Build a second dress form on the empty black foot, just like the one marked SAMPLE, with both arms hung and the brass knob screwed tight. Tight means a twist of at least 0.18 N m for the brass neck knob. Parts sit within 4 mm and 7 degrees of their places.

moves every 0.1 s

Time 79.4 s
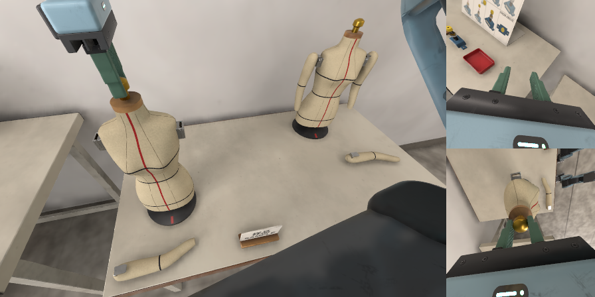C548 R456541322500600501520501402029e528487293 L365561295443555561574502568042e363553195 E478548

R500501501500519500508
R500501501500508500500
hold
R500499499
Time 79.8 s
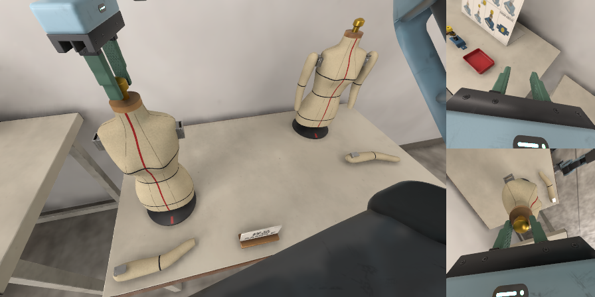C548 R456541322500600501502501400037e528488293 L365561295443555561574502568042e363553195 E478548

hold
hold
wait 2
R500500500500488500500
R500500500500474500500
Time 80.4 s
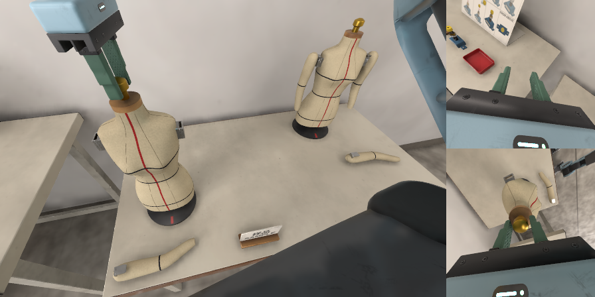C548 R456541322500600501509501400037e528488294 L365561295443555561574502568042e363553195 E478548

R500501500500460500500e504511513
R500500500500451500500
R500500501500447499500
R500499500500446499500
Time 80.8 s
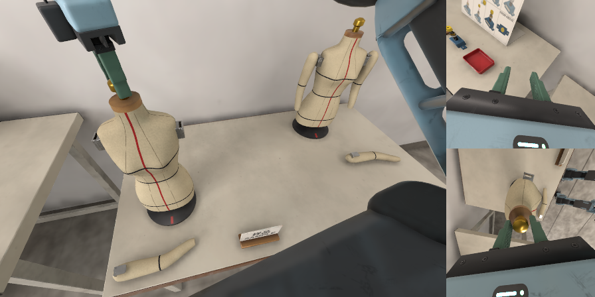C548 R457541322500600501569501428037e530493299 L365561295443555561574502568042e363553195 E478548

R500500500500445499500
R500500500500446500500
R500500500500446500500
R500500500500446499500
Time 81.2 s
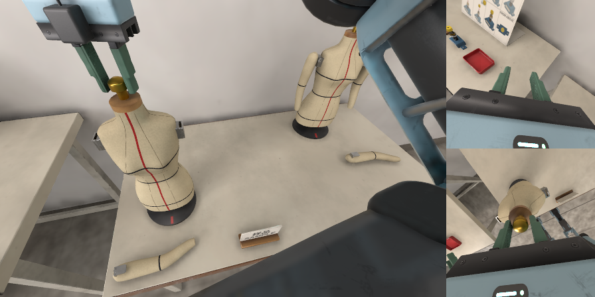C548 R457541322500600500600500490037e530497302 L365561295443555561574502568042e363553195 E478548

R500500500500447499500
R500501500500448499500e500504503
R500501500500447500500
R500500500500446500500
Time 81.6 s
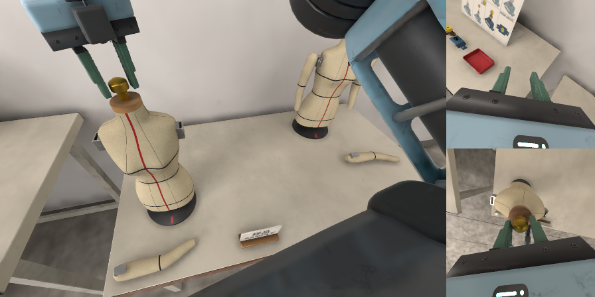C548 R457542322501600501571499571037e530500304 L365561296443555561574502568042e363553195 E478548

R500500500500446499500
R500500500500445499500
R500500500500446500500e499504503
R500500500500446500500
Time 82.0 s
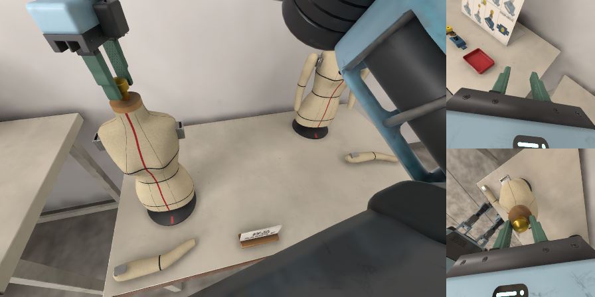C548 R457541323501600501498499600037e530503306 L365561295443555561574502568042e363553195 E478548

R500499500500446499500
R500500500500445499500
R499500500500446500500
R500501500500446500500
